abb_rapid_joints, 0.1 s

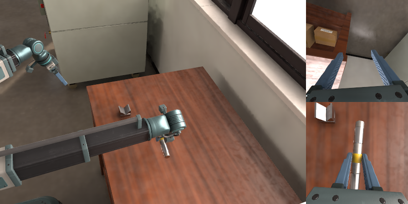R joints -3 176 176 23 -87 97, 809 -36 924, 3 39 -92, 100 -7 0, 25. L joints 39 4 5 7 -71 -18, 444 458 919, 32 12 -94, -38 93 -1, 72. Torso joints 655. Camera 512 -632 1816, 26 65 -72, 95 -32 6
T_ROB_R: MoveAbsJ [-3.1,175.7,175.7,23.0,-87.0,96.6], vmax, fine, tool0;
T_ROB_R: g_MoveTo 24.5;
T_ROB_L: MoveAbsJ [39.3,3.7,5.4,6.7,-71.1,-18.2], vmax, fine, tool0;
T_ROB_L: g_MoveTo 71.9;
Set_torso [654.8];

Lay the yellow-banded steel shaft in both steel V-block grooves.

T_ROB_R: MoveAbsJ [-6.8,165.4,165.4,23.1,-86.1,98.6], vmax, fine, tool0;
T_ROB_R: g_MoveTo 0.0;
T_ROB_L: MoveAbsJ [39.3,3.7,5.4,6.7,-71.1,-18.3], vmax, fine, tool0;
